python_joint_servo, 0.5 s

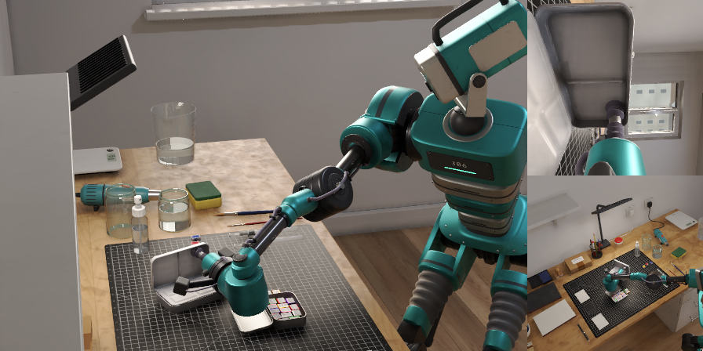R joints 120 3 -145 8 -122 115 0, 574 -361 73, -40 -92 3, 21 -6 98, 0. Torso joints 256. Camera 1736 527 823, -78 -49 -38, -53 85 0
arm.servo_j([2.100, 0.048, -2.523, 0.139, -2.131, 2.014, -0.001])
arm.gripper.move(0.000)
torso.move(0.256)

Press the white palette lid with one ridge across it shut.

arm.servo_j([2.120, 0.060, -2.527, 0.187, -2.104, 2.014, 0.027])
arm.gripper.move(0.040)
